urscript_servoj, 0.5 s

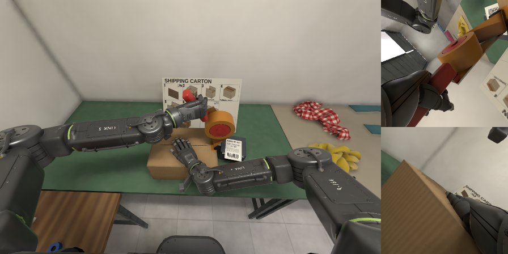R joints 58 26 -108 109 -20 -61 98, 453 47 866, 41 24 -88, 78 41 47, 25, tips 46 87 63, 23 121 81, 3 129 85, -15 122 81, -33 103 72. L joints 71 42 -88 120 -28 -26 18, 534 -28 1129, 96 -28 -5, 27 95 -13, 0, tips 11 -25 107, 16 -31 89, 4 -26 70, -10 -30 69, -16 -23 66. Torso joints 780. Base. Camera 130 1 1448, 66 1 -75, 2 -100 0
servoj([1.0160, 0.4480, -1.8906, 1.9044, -0.3576, -1.0713, 1.7129]) # right
rq_move(175) # right
set_thumb([0.046, 0.087, 0.063]) # right
set_index([0.023, 0.121, 0.081]) # right
set_middle([0.003, 0.129, 0.085]) # right
set_ring([-0.015, 0.122, 0.081]) # right
set_little([-0.033, 0.103, 0.072]) # right
servoj([1.2379, 0.7324, -1.5407, 2.0924, -0.4905, -0.4490, 0.3126]) # left
rq_move(255) # left
set_thumb([0.011, -0.025, 0.107]) # left
set_index([0.016, -0.031, 0.089]) # left
set_middle([0.004, -0.026, 0.070]) # left
set_ring([-0.010, -0.030, 0.069]) # left
set_little([-0.016, -0.023, 0.066]) # left
set_torso([0.780])
set_base([0.000, 0.000, 0.0000])

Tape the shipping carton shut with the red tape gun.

servoj([1.0141, 0.4433, -1.8934, 1.8927, -0.3577, -1.0689, 1.7115]) # right
rq_move(178) # right
set_thumb([0.047, 0.087, 0.063]) # right
set_index([0.023, 0.119, 0.083]) # right
set_ring([-0.015, 0.120, 0.082]) # right
set_little([-0.034, 0.103, 0.072]) # right
servoj([1.0806, 0.8751, -1.3915, 2.1142, -0.6315, -0.3027, 0.4094]) # left
set_thumb([0.008, -0.041, 0.103]) # left
set_index([0.016, -0.026, 0.085]) # left
set_middle([0.005, -0.023, 0.065]) # left
set_ring([-0.010, -0.030, 0.065]) # left
set_little([-0.013, -0.022, 0.059]) # left
set_base([0.000, 0.000, 0.0005])
